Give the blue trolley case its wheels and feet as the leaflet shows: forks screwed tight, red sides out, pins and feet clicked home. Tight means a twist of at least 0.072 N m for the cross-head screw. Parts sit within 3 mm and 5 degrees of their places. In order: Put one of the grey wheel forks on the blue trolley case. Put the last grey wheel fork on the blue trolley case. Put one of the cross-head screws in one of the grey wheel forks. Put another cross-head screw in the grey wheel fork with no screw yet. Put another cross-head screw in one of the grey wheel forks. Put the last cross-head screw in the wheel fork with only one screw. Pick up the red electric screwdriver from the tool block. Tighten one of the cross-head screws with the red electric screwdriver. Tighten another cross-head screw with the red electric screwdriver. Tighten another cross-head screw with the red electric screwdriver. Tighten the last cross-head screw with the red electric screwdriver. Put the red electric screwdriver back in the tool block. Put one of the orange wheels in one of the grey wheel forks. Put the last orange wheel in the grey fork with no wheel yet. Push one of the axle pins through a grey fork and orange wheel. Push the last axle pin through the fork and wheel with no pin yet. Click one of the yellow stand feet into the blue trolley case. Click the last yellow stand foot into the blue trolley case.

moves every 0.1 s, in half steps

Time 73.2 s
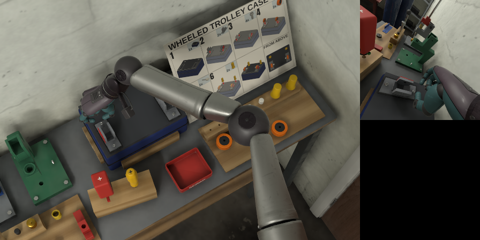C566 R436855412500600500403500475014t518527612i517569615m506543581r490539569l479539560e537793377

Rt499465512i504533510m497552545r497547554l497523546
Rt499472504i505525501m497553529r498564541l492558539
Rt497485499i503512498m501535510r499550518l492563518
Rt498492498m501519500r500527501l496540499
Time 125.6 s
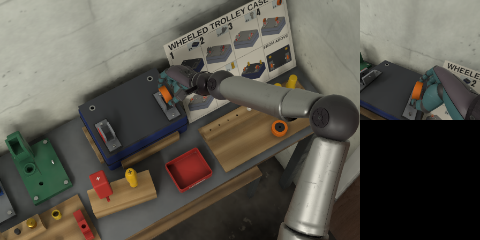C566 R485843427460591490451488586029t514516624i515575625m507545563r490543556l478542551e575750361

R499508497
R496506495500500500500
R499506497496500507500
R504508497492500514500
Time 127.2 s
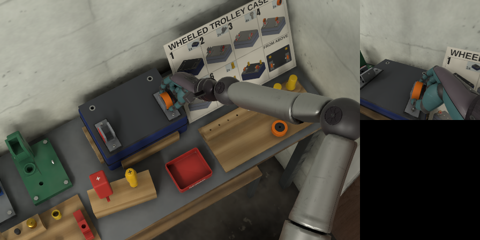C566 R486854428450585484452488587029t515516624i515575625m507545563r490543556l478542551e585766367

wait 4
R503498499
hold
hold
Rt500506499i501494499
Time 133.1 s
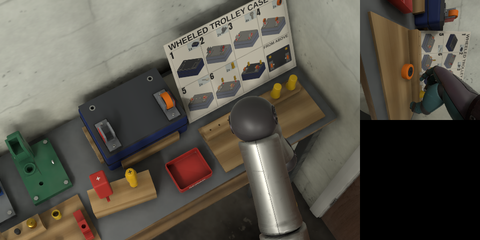C566 R561877417541570559418500557041t515508624i515586626m507544574r490540566l479539559e535756364

R471502495499436502500
R469506494499436502500
R469508494500438500500
R471514495500444500500
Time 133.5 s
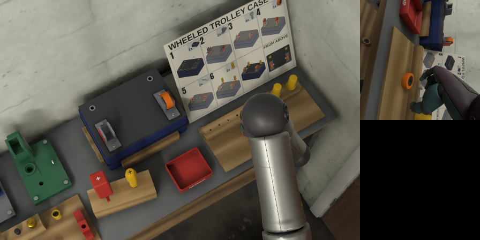C566 R554878417516571569403500522041t515508624i515586626m507544574r490540566l479539559e541758367

R477518496500454500500
R486514497499470502500
hold
hold
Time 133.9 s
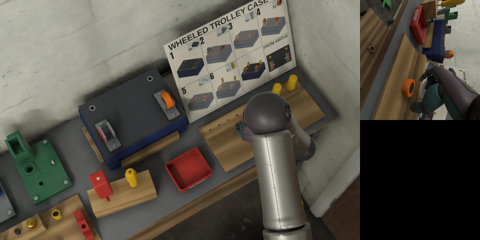C566 R550880416501571571400500501041t515508624i515586626m507544574r490540566l479539559e543762369

hold
hold
R498506499500506500500
R497516498500512500500
R496528495500512500500
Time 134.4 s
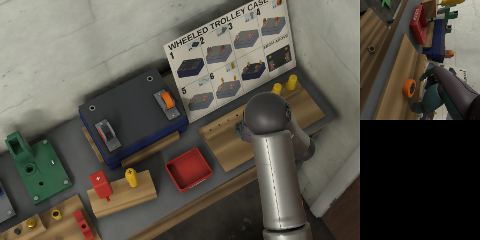C566 R550882416502571571400500504041t515508624i515586626m507544574r490540566l479539559e543763370

R498534495
R502532497
R501524498
R500514500
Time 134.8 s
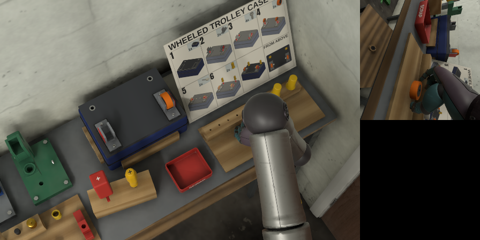C566 R550887416505571570400500507041t515508624i515586626m507544574r490540566l479539559e543767372

hold
hold
hold
Rt500505500i500496500
hold
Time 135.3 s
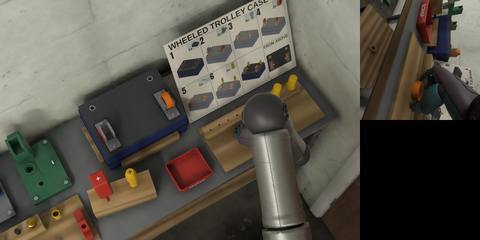C566 R550888416505571570400500507039t515510624i515584626m507544574r490540566l479539559e543768372

Rt500505500i500496500
Rt500504500i500495500
Rt500503500i500495500
Rt500503500i500495500
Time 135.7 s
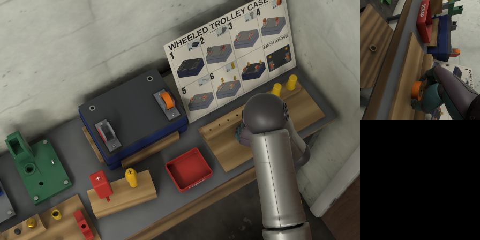C566 R550888416505571570400500507031t515515624i515578626m507544574r490540566l479539559e543768372

Rt500504500i500495500
Rt501500500i500499500
Rt501504499i501495499r500500499
Rt501509499i501491498m500500497r500500497l500500498
Rt500512499i501488498l501500497
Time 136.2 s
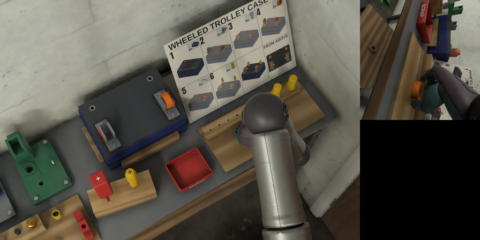C566 R550888416505571570400500507029t515515624i515576625m507544572r490540564l479539558e543768372

Ri501490499m500500497r500500497
Rt500513499i501489499m500500497r500500497l501501497
Rm500500497r500500497
Rt501512498i501488498m500500497r500500497l500500498
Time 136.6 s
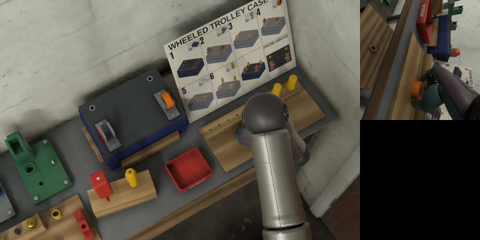C566 R550888416505571570400500507028t515516625i515576625m507544568r490540561l479540555e543768372

Rt501511498m500500497r500500497l500500498
R501496498500502500500
R498480495498502499500m500500497r500501498l500501498
R493460487496504500500
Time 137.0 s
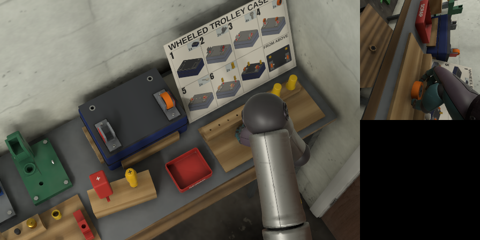C566 R550886416506571570400500508029t515516624i515576625m507544565r490540558l479540553e543767372

R479438468487508502500
R462424449480514503500m500501498r500501499l500501499
R442418433472520505500
R426418428467524506500
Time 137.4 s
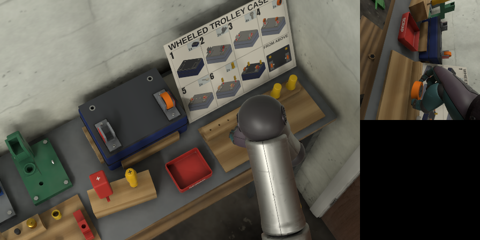C566 R543874407510579560401500516029t515516624i515575625m507545563r490541557l478541552e538752362

R413424430461526508500r499501499l500501499
R405426437458528509500
R399430448456530512500
R392434455457532515500
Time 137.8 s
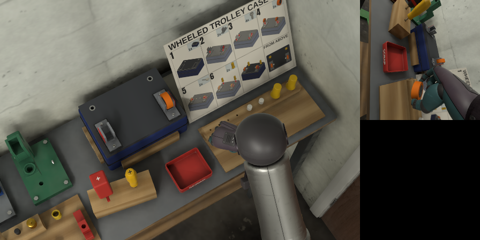C566 R526862396513592537406500533029t515516624i515575625m507545563r490542556l478542551e534734343

R389438465455534518500
R384440474456534521500e516460440
R383442484457536524500e511476460
R380446492456536526500e498488476
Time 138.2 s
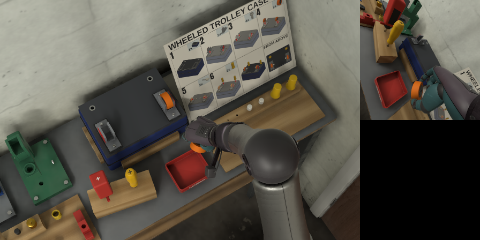C566 R505853391506599510414500551029t515516624i515575625m507545563r490542556l478542551e537725332

R378452500457536528500
R378456505459536532500
R377460511461534533500
R378464516462534534500
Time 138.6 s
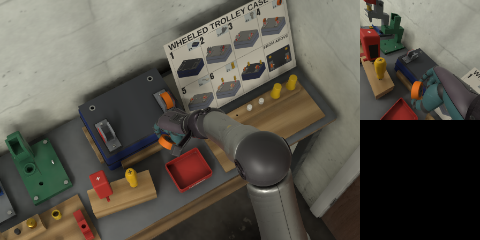C566 R483845391487598486426500567029t515516624i515575625m507545563r490542556l478542551e533726331

R378468525467532534500
R379472531470532533500
R379476535474530534500
R380482538475528532500
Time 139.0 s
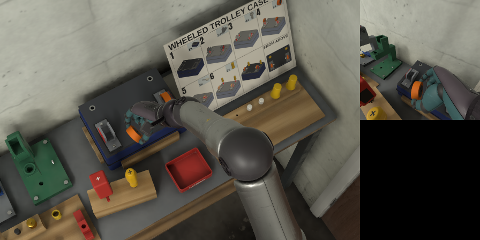C566 R464841395468591475438500579029t515516624i515575625m507545563r490542556l478542551e526731335

R387492542481524530500
R400502543484520525500
R427512532489516519500
R453518522493512512500
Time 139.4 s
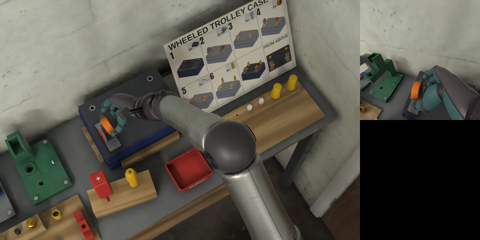C566 R445841402451582470448501586029t515516624i515575625m507545563r490542556l478542551e520739342

R478514511498506508500
hold
hold
hold
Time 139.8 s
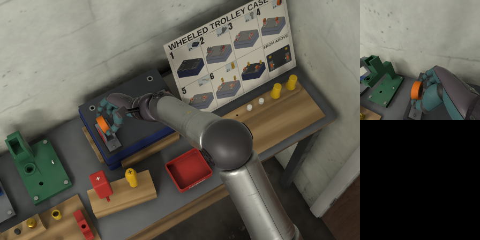C566 R442843404447580470451500587029t515516624i515575625m507545563r490542556l478542551e519741344

R504498497
hold
hold
R504498497
hold
R504498497
Rt502512498r500501499
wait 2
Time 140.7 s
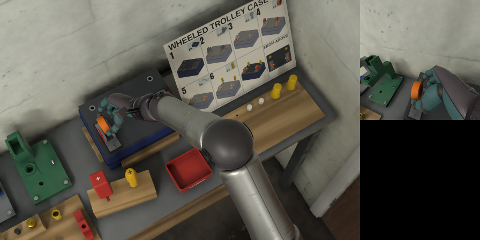C566 R442843404447580470451500587029t515516624i515576625m507545563r490543556l478542551e519741344

R504504497
R503512495499500502500
R503514495
R502512497
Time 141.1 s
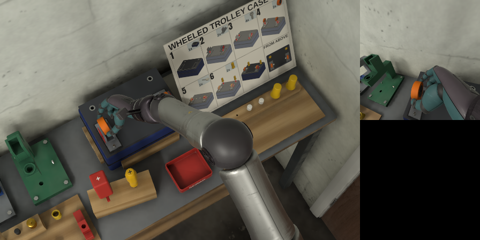C566 R442845404447579470451500587029t516516624i515576625m507545563r490543555l478542551e519742345

R499506497
R497504496
R499506497496500507500
R505508498492500514500
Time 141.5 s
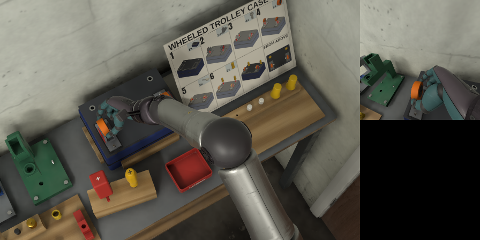C566 R441846403446579470451500587029t516516624i515576625m507545563r490543555l478542551e519743346

R511514501489500519500
R511514504489500519500
R508510502492500514500
hold
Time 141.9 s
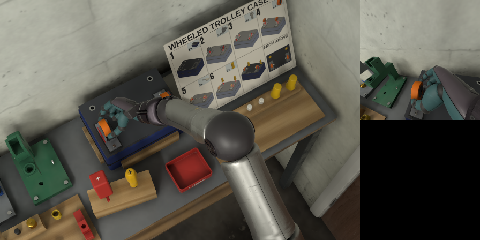C566 R442848404439571465451500587029t516516624i515576625m507545563r490543555l478542551e521747351

hold
hold
R504514497
R503530499
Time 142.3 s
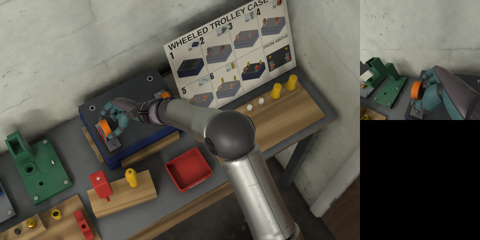C566 R442850404438570465451500587029t516516624i515576625m507545563r490543555l478542551e521747352

R503538499
R503534499t500512499
hold
hold
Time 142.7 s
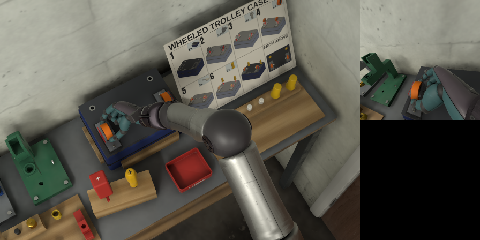C566 R443855404438570465451500587029t515516624i515575625m507545563r490543555l478542551e520751354

R501500498
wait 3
Rt501509499i501492499
Rt500503500i500497500
Rt500499500i500501500
Rt500497500i500503500
Rt500495500i500505500
Rt500494500i500507500m500499505r500498504l500498503
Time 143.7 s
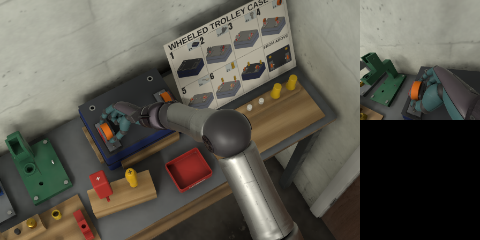C566 R442855404438570465451500587034t515513625i515578625m507545563r490543555l478542551e520751354

Rt500497500i500505500m500499506r500499503l501497505
Rm500500506r500498507l500499503
Rm500500506r500499504l501499505
Rm500500505
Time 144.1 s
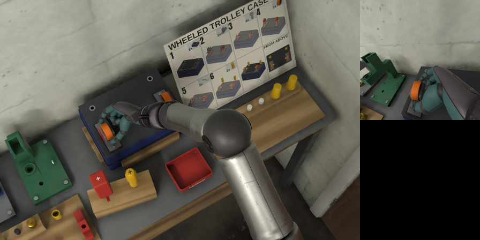C566 R442855404438570465451500587039t515510625i515583625m507544571r490540562l478540556e520751354

R503494499r500500502l501499504
R503480499m500500502r500500502
R504462497r500500502
R504450497r500500502l500500501
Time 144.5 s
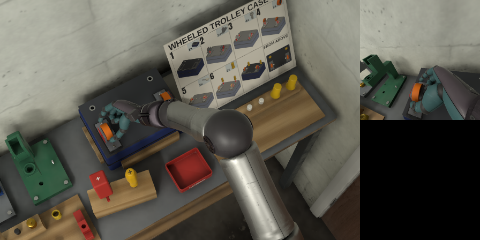C566 R442852404438570465451500587039t515510625i515583625m507544574r490540564l479539559e521750353

R502450497r500500502
R501466498
R501482498
hold
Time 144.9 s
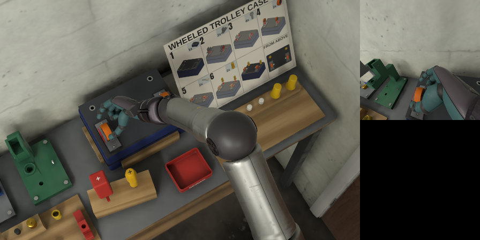C566 R442846404438570465451500587039t515510625i515583625m507544574r490540566l479539560e522746351

hold
hold
R511478501t500511500i500488500
R525460505501496498500
R557448514501494498500t500511500i500488500
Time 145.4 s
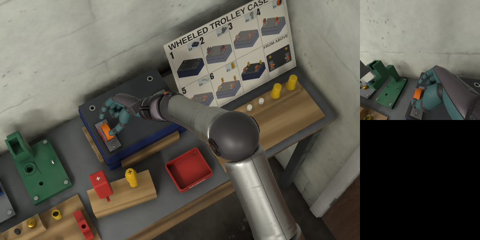C566 R444842404439570464450500586025t515518625i515573625m507544574r490540566l479539560e523744350

R588452522502490497500t500509500
R615466533502488497500t500502500i500495500
R629482536502484497500t500503500
R633496536502484497500t500503499i500496499
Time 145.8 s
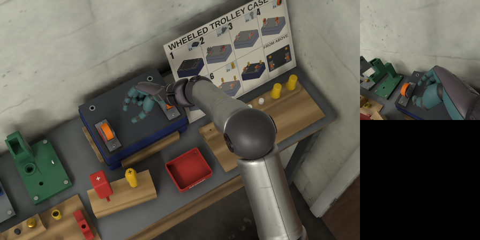C566 R464837410443572461444500583017t515523625i515568625m507544574r490540566l479539560e530740349

R635506537502482497500t501513497i502488497m500500498r500500498l500500498
R633514536505482496500t500504499i500496499m499500500r500500499l501500500
R633518536505480496500t501509498i501491498m500500498r500500498l500500498
R632524535505480496500t499495502i498507502m500500502r500500501l500500501
